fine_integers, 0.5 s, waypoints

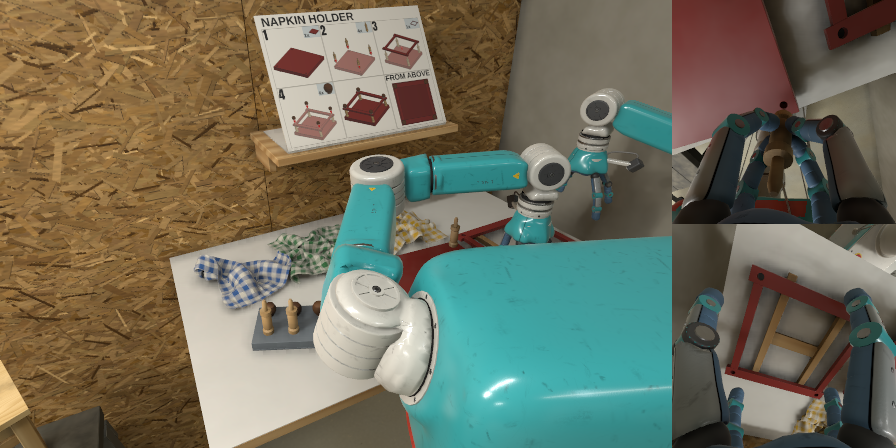R 537 -269 159, 0 1 -100, -1 100 1, 126, tips 0 -73 123, 72 0 123, 0 72 123, -72 0 123. L 358 -68 109, -1 2 -100, 69 -72 -2, 14, tips 0 11 122, 15 0 122, 0 -16 122, -13 0 122. Base. Camera -308 307 603, 87 -2 -49, -4 -100 -4
53705,-26857,15942,97,-31370,-90,12610,0,-7259,12320,7239,0,12327,0,7239,12327,-7239,0,12327,35797,-6794,10908,-28973,-11686,20,1382,0,1111,12208,1473,0,12186,0,-1611,12201,-1258,0,12171,0,0,0

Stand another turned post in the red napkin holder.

53687,-26838,15960,97,-31371,-87,12610,0,-7253,12323,7235,0,12329,0,7235,12329,-7235,0,12329,35577,-6816,9469,-28645,-11553,-74,0,0,-2258,9032,-2827,-100,7386,0,2785,7306,3042,-100,7371,-12,0,1
